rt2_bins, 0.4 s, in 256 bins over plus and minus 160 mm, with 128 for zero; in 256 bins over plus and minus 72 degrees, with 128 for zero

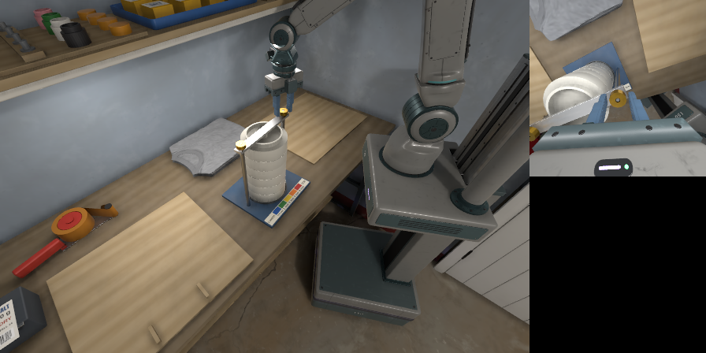R 471 -34 304, -1 1 -100, -71 -70 0, 38. Base. Camera 368 668 736, 17 -67 -73, -98 -21 -3

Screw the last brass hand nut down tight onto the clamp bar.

0 128 128 128 128 128 208 167 128 128 128
